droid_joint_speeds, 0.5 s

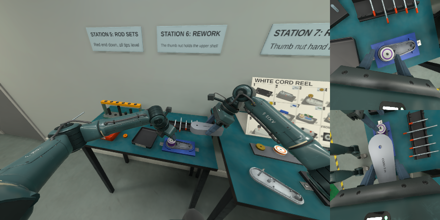R joints 66 26 -49 79 -98 95 -47, 542 -96 171, -1 44 -90, 100 2 0, 52. L joints 66 33 -74 98 56 -73 -145, 539 87 85, 38 -21 -90, -47 -88 1, 56. Torso joints 404. Base. Camera 116 19 530, 82 18 -55, 21 -98 0

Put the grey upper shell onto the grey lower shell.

[-0.03, -0.27, -0.15, -0.12, -0.15, -0.18, 0.10, 0.54, 0.04, 0.34, 0.18, -0.15, 0.40, -0.25, 0.01, 0.49, 0.000, 0.000, 0.000, 0.000]
